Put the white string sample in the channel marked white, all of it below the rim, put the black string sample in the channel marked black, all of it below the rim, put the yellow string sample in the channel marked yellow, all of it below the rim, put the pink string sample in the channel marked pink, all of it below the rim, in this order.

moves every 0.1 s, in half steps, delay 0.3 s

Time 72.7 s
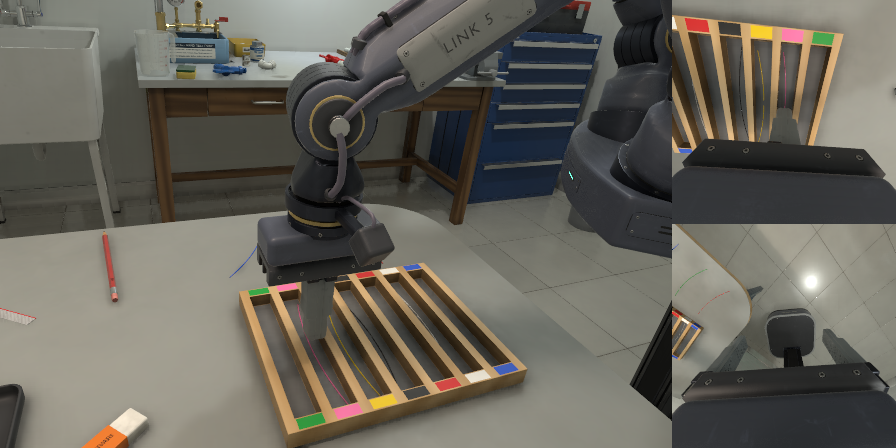C528 R546527466500600500533500594110e612451504 L498587342500600500407500464000e560481352

L521414508500500500540
L521418508500500500540
L516434505499500498540
L512456505499500498540
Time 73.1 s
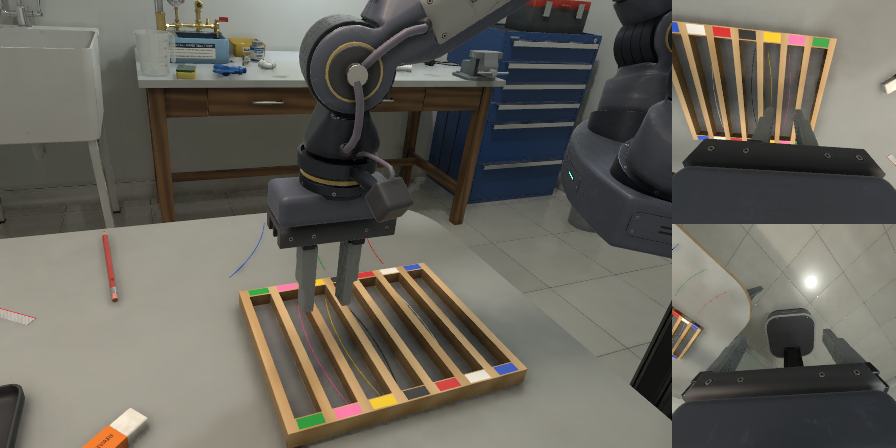C528 R546527466500600500533500594110e612451504 L501575344499600500407499464036e566473353

L507478502500500500531
hold
L502498501
hold
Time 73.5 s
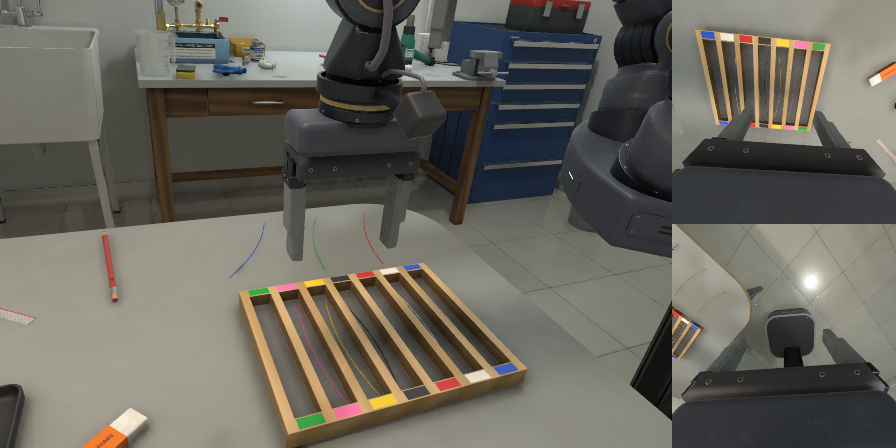C528 R546527466500600500533500594110e612451504 L504562345500600500407500464094e572465355

hold
hold
hold
hold
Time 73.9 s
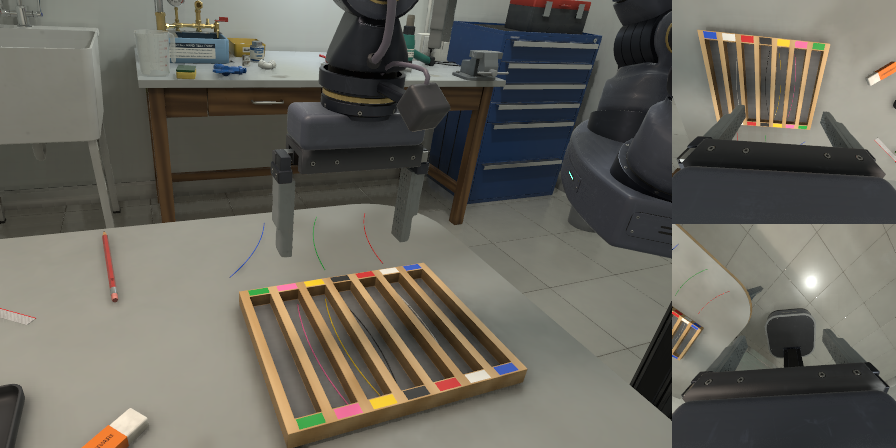C528 R546527466500600500533500594110e612451504 L504561345500600500407500464110e573464355

hold
hold
hold
hold
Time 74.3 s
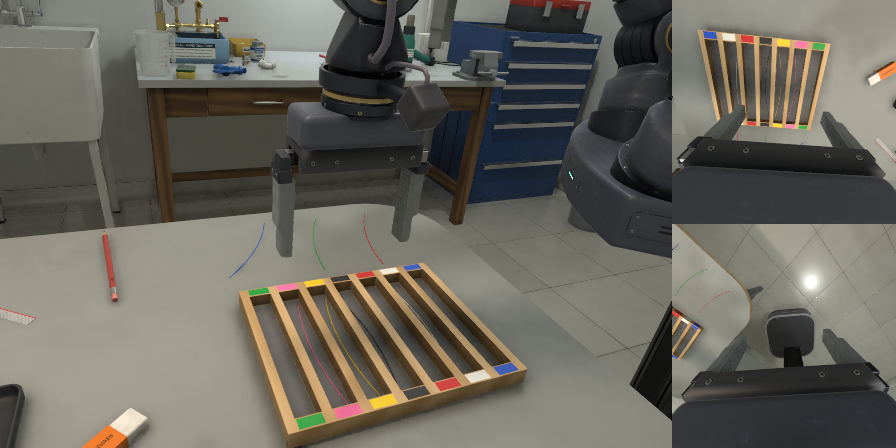C528 R546527466500600500533500594110e612451504 L504561345500600500407500464110e573464355

hold
hold
hold
hold
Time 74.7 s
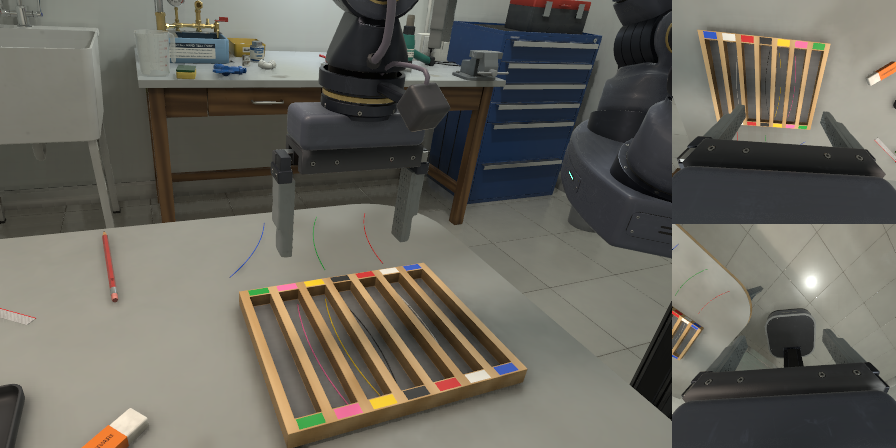C528 R546527466500600500533500594110e612451504 L504561345500600500407500464110e573464355

done
